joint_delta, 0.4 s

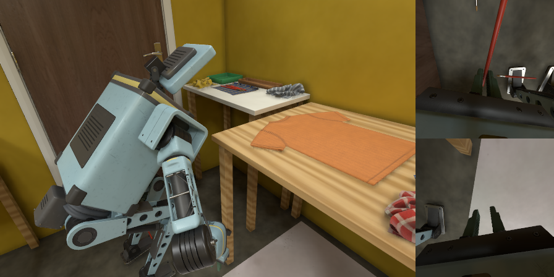R joints 3 54 -22 115 21 -52 23, 195 -368 221, 1 0 -100, 34 -94 0, 24. L joints -4 31 -11 124 12 -68 13, 186 298 248, 0 -1 -100, -24 -97 1, 10. Torso joints 82. Base. Camera -159 -841 1127, 54 72 -44, 78 -63 -6

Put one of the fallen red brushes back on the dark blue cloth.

L577542510579567368478497 B500500500
